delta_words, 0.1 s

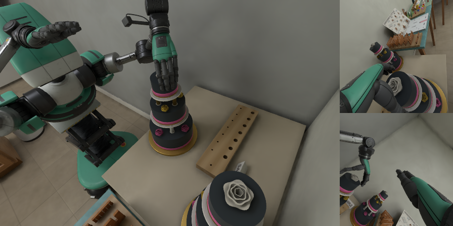R -311 208 461, 60 64 -48, 65 -74 -17, 29, tips 56 104 74, 27 143 96, 4 153 102, -18 145 97, -40 120 88. L -64 335 509, -1 100 0, -11 0 99, 96, tips 15 19 119, 21 -112 121, 4 -111 123, -13 -111 119, -28 -109 99. Base. Camera 678, -8 71 70, 99 11 0

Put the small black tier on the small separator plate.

R right 0 close 1t500500499m500500500r500500500l499502497 L up 15t500499501i500501500m500500500r500500500l500500500 B500500500
